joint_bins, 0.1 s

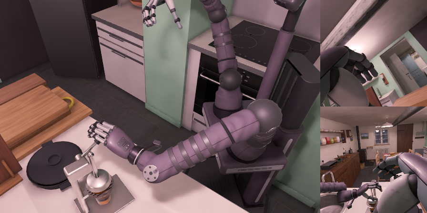R joints -107 -23 -50 84 -9 56 24, 426 -32 561, -14 76 -64, 80 46 38, 114, tips 15 -24 137, 21 109 141, 4 109 141, -13 110 136, -28 111 118. L joints 27 17 7 95 100 57 -129, 684 246 271, 72 -52 -45, -39 24 -89, 61, tips 15 -4 140, 21 -80 141, 3 -80 141, -12 -80 136, -27 -83 121. Torso joints 493. Camera 525 845 953, -6 -74 -68, -100 8 1

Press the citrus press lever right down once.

128 128 128 128 128 128 128 255 128 128 128 128 128 128 128 128 128 128 128 128 128 128 128 129 131 128 127 129 133 117 102 128 128 128 128 128 128 128 128 128 128 128 128 128 128 128 128
